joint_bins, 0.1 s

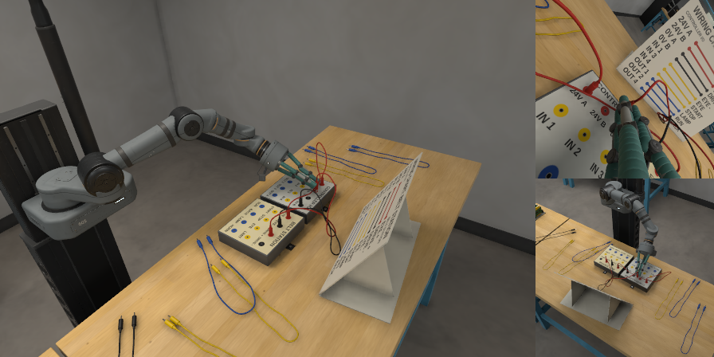R joints -21 -51 69 58 -96 58 12, 602 581 91, 85 19 -49, 48 8 87, 14. Torso joints 763. Base. Camera 1137 -337 832, -52 64 -56, 80 60 -5

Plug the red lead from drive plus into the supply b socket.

130 125 128 129 127 129 130 0 128 128 128 128
